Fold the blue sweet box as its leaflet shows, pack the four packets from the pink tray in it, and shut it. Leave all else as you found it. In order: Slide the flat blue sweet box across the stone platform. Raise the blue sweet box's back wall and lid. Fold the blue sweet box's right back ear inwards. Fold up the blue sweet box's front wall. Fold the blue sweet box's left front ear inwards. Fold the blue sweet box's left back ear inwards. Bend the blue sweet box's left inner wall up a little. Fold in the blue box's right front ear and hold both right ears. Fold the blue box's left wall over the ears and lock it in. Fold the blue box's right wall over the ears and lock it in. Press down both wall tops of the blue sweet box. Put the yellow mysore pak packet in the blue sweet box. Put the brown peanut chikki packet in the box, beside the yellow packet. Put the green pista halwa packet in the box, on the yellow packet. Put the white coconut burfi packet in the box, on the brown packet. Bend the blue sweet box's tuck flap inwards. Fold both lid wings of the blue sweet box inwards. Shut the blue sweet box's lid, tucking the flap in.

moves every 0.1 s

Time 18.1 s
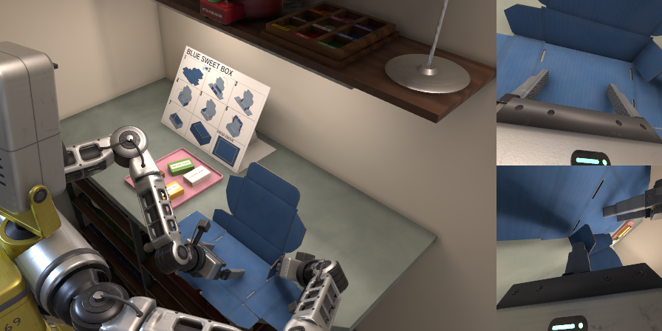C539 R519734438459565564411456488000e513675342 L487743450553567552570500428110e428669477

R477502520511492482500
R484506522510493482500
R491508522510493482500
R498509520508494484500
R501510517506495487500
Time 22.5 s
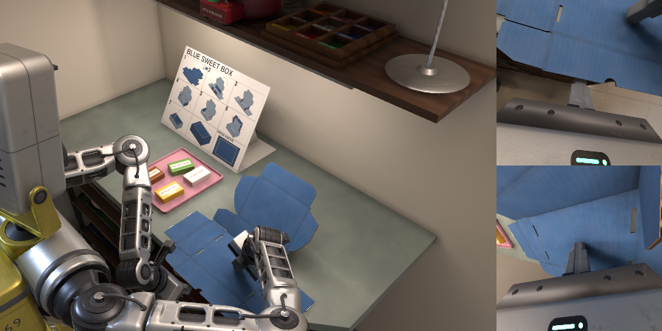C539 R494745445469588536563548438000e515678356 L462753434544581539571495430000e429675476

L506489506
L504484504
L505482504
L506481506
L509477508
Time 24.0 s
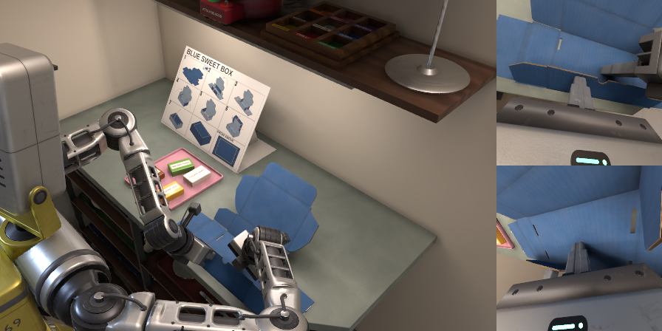C539 R494745446469588537563548438000e515678356 L477737449544581539571495430000e422663486

L503502505
L490498498
L477495493
L468497492
L465502496
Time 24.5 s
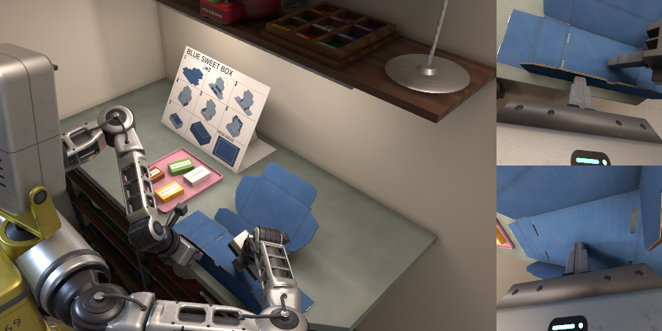C539 R494745446469588537563548438000e515678356 L467735447545581539571495430000e420662487

L465509502
L467513508499500500500
L469515518494500499500
L472514524490500498500
L482509517492500499500
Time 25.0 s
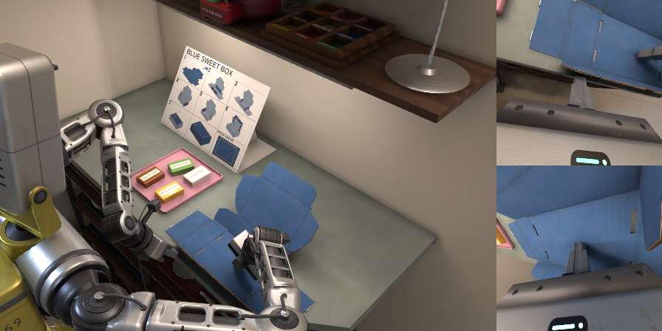C539 R494745446469588537563548438000e515678356 L450741454547583532571487431000e410664498

L494504506
L501501501
hold
hold
L508495512497501501500
L515490522493502501500
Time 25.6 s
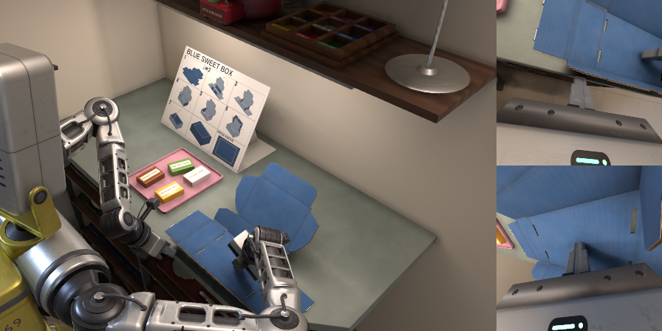C539 R494745446469588537563548438000e515678356 L451741456546584529570486430000e405663502

L522488522491502500500
L526490514492501499500
L529491505492501498500
L529494496492501498500
L525497489493501498500
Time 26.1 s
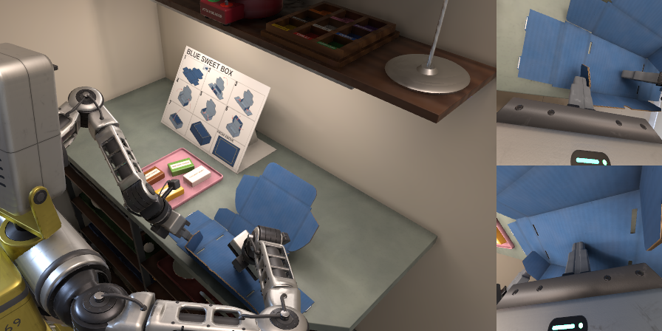C539 R494745446469588537563548438000e515678356 L464736462548586515568474432000e397659506

L521501484494501498500
L516504480496501497500
L510507477497500497500
L503509478498500498500
L500509481
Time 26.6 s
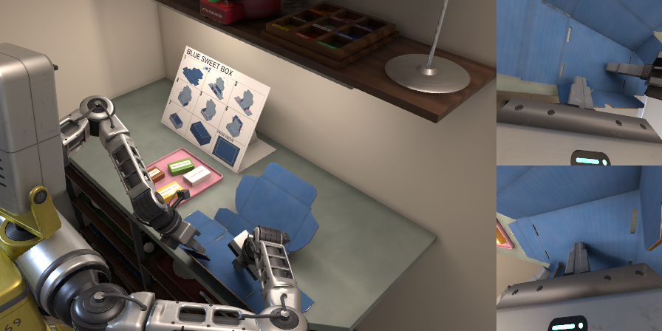C539 R494745446469588537563548438000e515678356 L470738451552585509566466433000e404664502

L499506489
L500502498499500500500
L501493514496501501500
L501485528494502502500
L495482535495501501500
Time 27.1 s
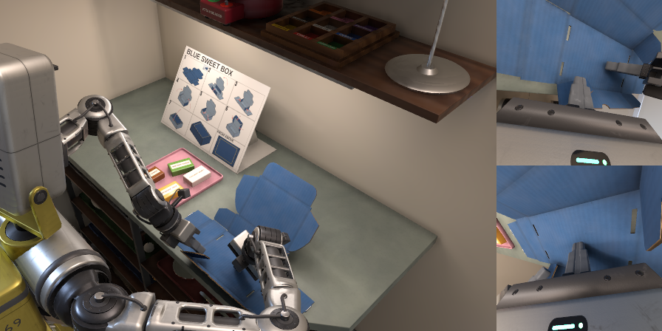C539 R494745446469588537563548438000e515678356 L470736454551586504566464434000e400663505

L487484537e459483518
L488487548498501501500
L495489559496502502500
L508494564495502502500
L520498561495503502500
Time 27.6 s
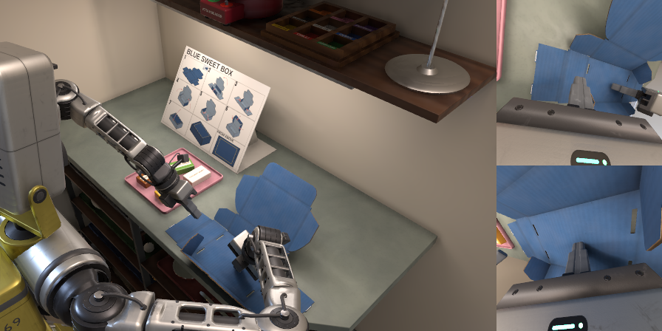C539 R494745446469588537563548438000e515678356 L467729480550587497565460435000e379657512

L532503557495503502500
L540509549495502502500
L541526527495502502500
L536540504496503502500
L513534485498502502500
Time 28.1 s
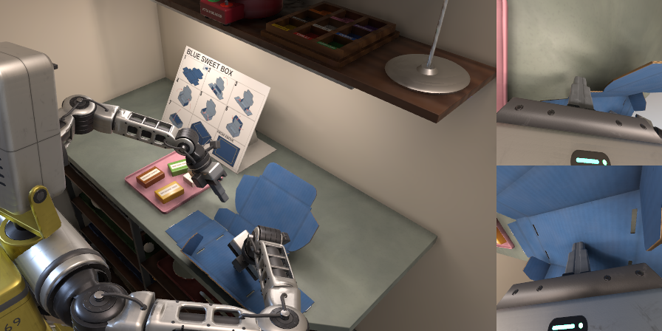C539 R494745446469588537563548438000e515678356 L485738500546588487564456436000e391669509

L490515474e500497500
L481493466502500500500e491479503
L485482461504499499500e495471500
L496484459504498499500
L507487465504498498500
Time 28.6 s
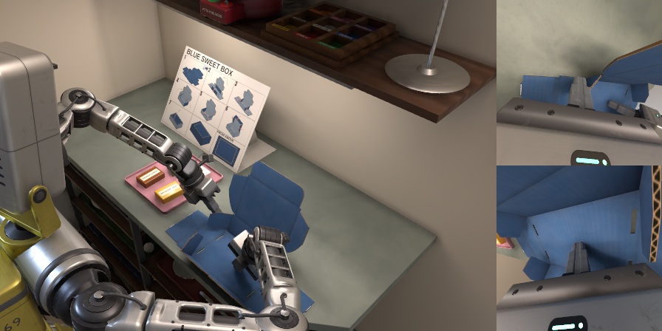C539 R494745446469588537563548438000e515678356 L480735483548587491564458436000e390661509

L514495471505498498500
L520501476505498498500
L523507483504499499500
L523511490503499498500
L521513497503499498500
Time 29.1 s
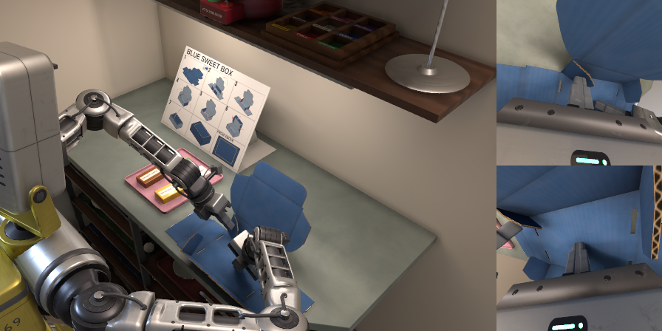C539 R494745446469588537563548438000e515678356 L490736472551586500565461435000e403660502

L517513502503498499500
L510509503502499499500
L502502502501500500500
L490490500498502504500
L479480501497503508500
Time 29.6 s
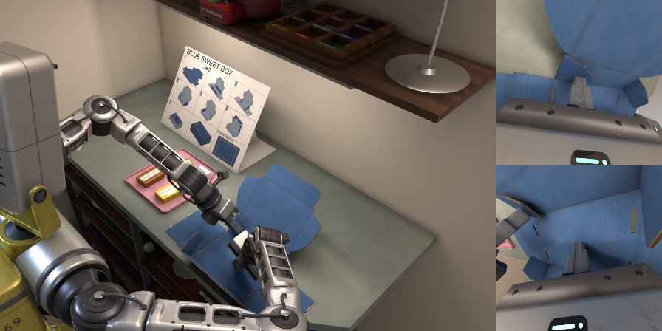C539 R494745446469588537563548438000e515678356 L492738472550587502566463434000e406661501

L471476510498502507500
L466478519499501504500e467480515
L462480523501501507500
L460484522503501513500
L458499521504502516500
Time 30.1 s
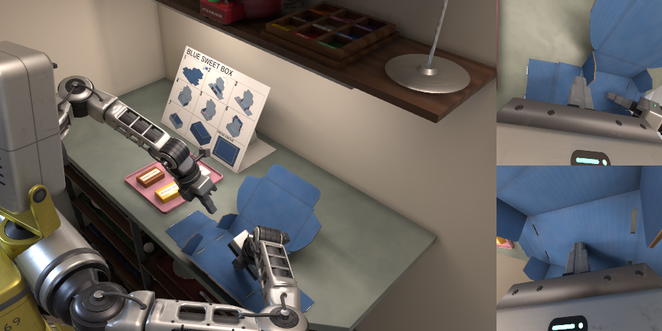C539 R494745446469588537563548438000e515677356 L474726481537593501569473432000e391651507

L456514521504502516500
L455523520504501516500
L458525519504501516500
L466533516503501513500e496507503
L476538511502501509500e502511502
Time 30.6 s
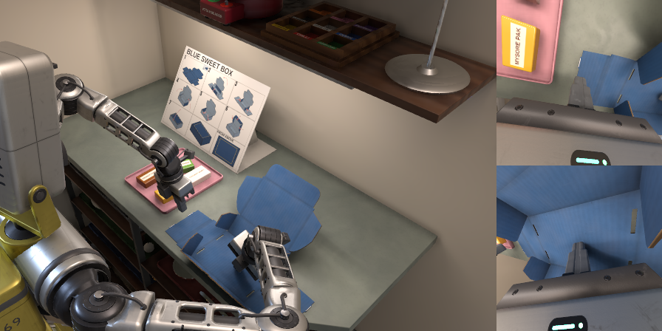C539 R494745446469588537563548438000e515678356 L452737490511599507571497430000e385652509

L488527506
L496510502
hold
hold
hold
L504504500
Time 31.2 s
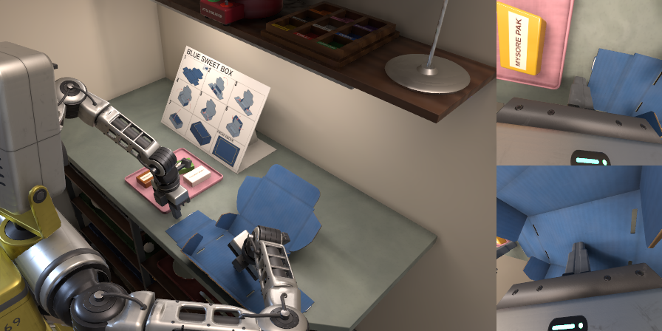C539 R494745446469588537563548438000e515678356 L448744492508599508571500429000e385655510

L506508498
L507507496
L506503495
L505503496
L504502497
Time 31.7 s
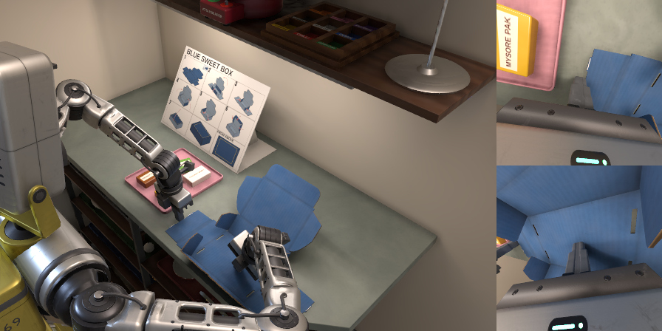C539 R494745446469588537563548438000e515678356 L450745490507599508571500429000e388656509

L503498498
L503494498
L504488497
L505484496
L506483494
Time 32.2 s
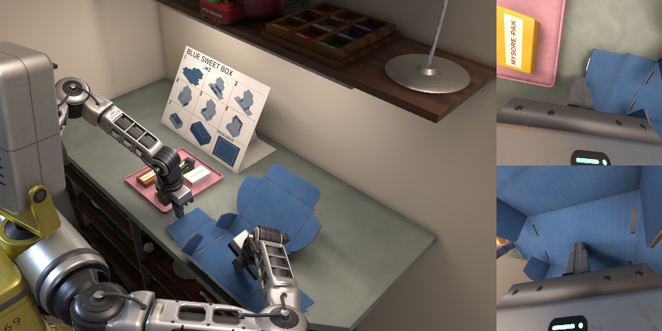C539 R494745446469588537563548438000e515678356 L451741490507599508571501429000e387654509

L508483493
L511483490
L513483488
L515486486
L513490487
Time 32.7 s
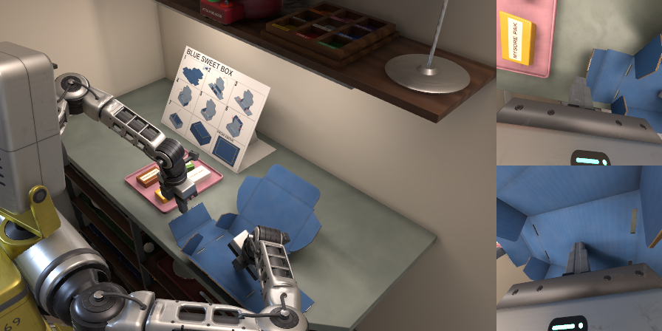C539 R494745446469588537563548438000e515678356 L455732485507599508571500429000e390650507

L503501498
L492512509
L486519516e487506507
L486522516
L489524512
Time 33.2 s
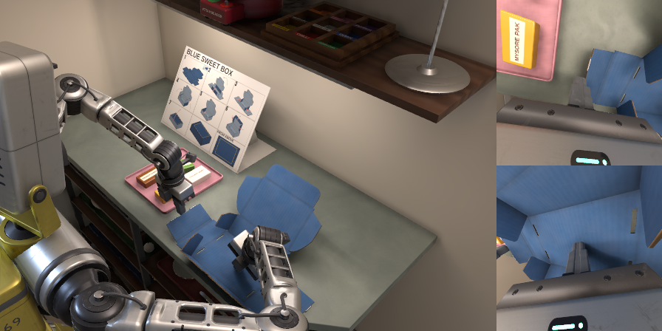C539 R494745446469588537563548438000e515678356 L452737489508599508571500429000e387652508

L492523508
L497515505
hold
hold
hold
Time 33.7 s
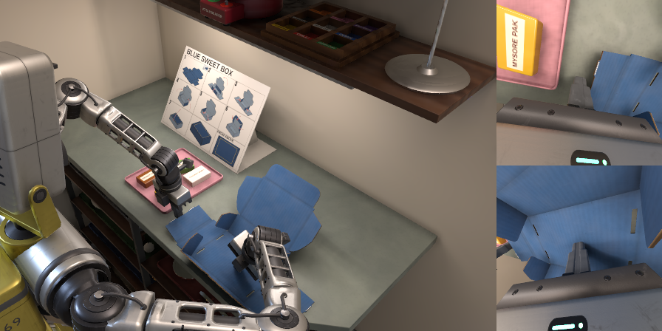C539 R494745446469588537563548438000e515678356 L450744491508599507571500429000e386655509

R506488491499507505500 L506474495498501500500
R513468482499513509500 L513450487496501499500
R518459470501515511500 L527449472496500498500e513478489
R520467459501515511500 L538466460495500498500e532485483
R521478451500515511500 L546481454495500499500
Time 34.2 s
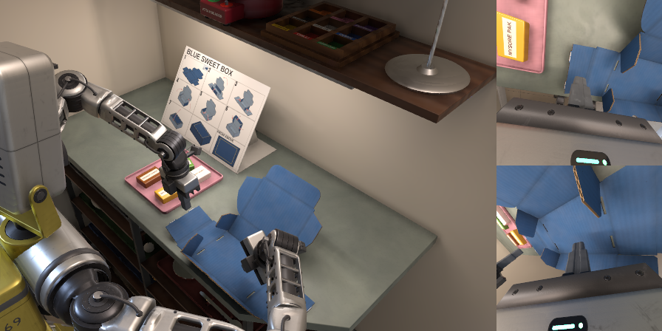C539 R501731434465583543542555428000e512674339 L460726481510599501570494429000e391647505

R518484448501514511500 L548491453495500498500
R507494446501514511500 L547508454495501498500
R497504445501514510500 L543525458495501497500
R487514448500514511500 L531545470495500497500e533530481
R482521458500514511500 L518557483496500497500
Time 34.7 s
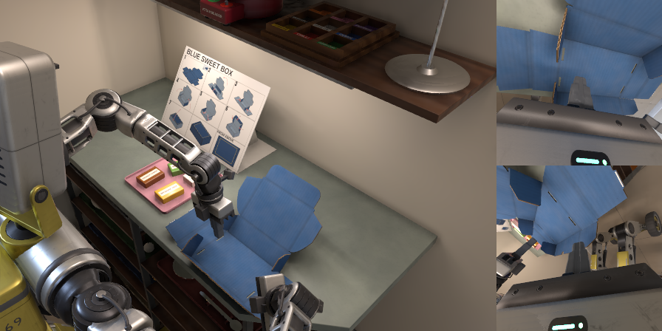C539 R503730405463575554510562422000e496672311 L483733459513599492569485429000e414656493

R482530489501515511500 L507549494
R486533519500514511500 L502531499499500499500
R501518529497512511500 L500514502
R517498526494510511500 L500510502
R521488524493507512500
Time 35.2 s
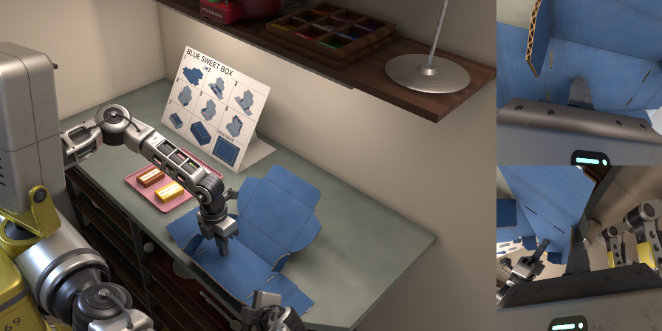C539 R500739410462570561479558421000e499674314 L484745457515598490569482430000e417664492

R514488525492506512500e519502526
R504490527491505512500e519499529
R495493528490503512500
R486498525490502512500
R481502521490501511500
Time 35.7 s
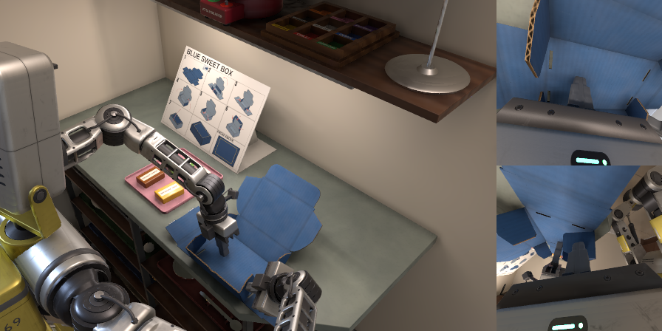C539 R501735423451570552463537415000e508675329 L485745457515598490569482430000e417664492

R479506514489502510500
R480508509489503510500
R481510503490504509500
R484510499492504507500
R491507498495503503500
